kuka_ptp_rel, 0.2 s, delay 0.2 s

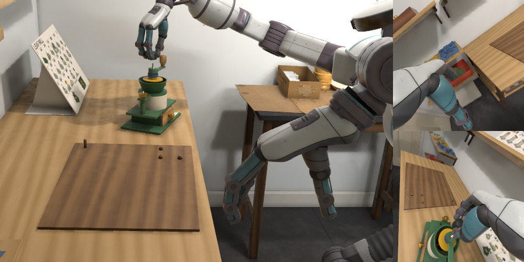R joints 124 66 -63 81 106 -83 -32, 785 -476 265, 1 1 -100, 66 75 2, 23, tips 21 36 153, 34 79 154, 9 80 155. L joints 37 75 43 112 81 -100 12, 546 602 290, 0 0 -100, -100 0 0, 119, tips 21 13 152, 30 -130 154, 6 -130 154. Torso joints 285. Base. Camera 714 1248 665, -5 -93 -37, -100 4 5

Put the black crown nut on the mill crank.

R: PTP_REL {A1 -0.40, A2 0.22, A3 0.10, A4 0.06, A5 0.06, A6 0.23, A7 -0.28}
R: GRIP(7.9)
L: PTP_REL {A1 0.02, A2 -0.01, A3 0.08, A4 0.10, A5 0.01, A6 -0.08, A7 0.07}
